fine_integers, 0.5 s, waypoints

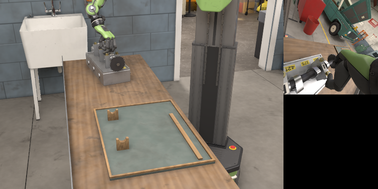R 428 -468 1018, 17 -6 -98, 27 96 -1, 10, tips 17 29 106, 17 66 108, 6 43 74, -10 40 66. Base. Camera 1910 306 1562, -84 -33 -43, -36 93 -1
42755,-46840,101758,3998,29406,-575,1046,1743,2911,10635,1740,6567,10769,648,4345,7393,-978,4038,6621,0,0,0

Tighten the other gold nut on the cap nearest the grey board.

42861,-46910,100183,3971,29435,-428,1080,1807,2877,10614,1750,6537,10729,647,4382,7337,-977,4038,6631,-1,0,-2
